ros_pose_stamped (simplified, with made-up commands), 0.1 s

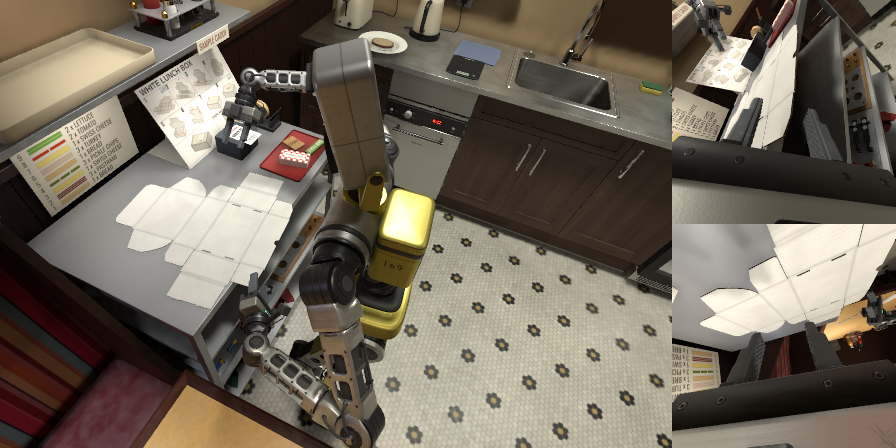R 525 -257 166, 4 70 -71, -99 14 8, 50. L 267 120 23, 40 -90 -18, -41 0 -91, 50. Base. Camera -33 612 938, 14 -64 -75, -95 -30 9
right_pose: {position: {x: 0.5248, y: -0.2568, z: 0.1658}, orientation: {x: -0.596, y: 0.707, z: 0.278, w: 0.261}}
right_gripper: {position: 0.0497}
left_pose: {position: {x: 0.2669, y: 0.1202, z: 0.0227}, orientation: {x: -0.298, y: 0.706, z: -0.642, w: 0.013}}
left_gripper: {position: 0.0503}
base: {forward: 0.0000, left: 0.0000, turn_left: 0.000}

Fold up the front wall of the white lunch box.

right_pose: {position: {x: 0.5230, y: -0.2405, z: 0.1748}, orientation: {x: -0.452, y: 0.781, z: 0.391, w: 0.185}}
left_pose: {position: {x: 0.2647, y: 0.1151, z: 0.0159}, orientation: {x: -0.300, y: 0.702, z: -0.646, w: 0.011}}
